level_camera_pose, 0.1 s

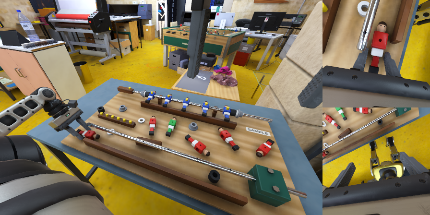R 96 65 134, 0 100 0, 84 0 -54, 110. L -353 448 368, 48 87 -14, -27 0 -96, 40. Base. Head 33 39. Camera 482, 0 63 78, 100 0 0
R524516284500600500584500446110 L412612342548587486473500404040 B500500500 E500500

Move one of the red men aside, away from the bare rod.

L412612342548587486473500404001 E500499
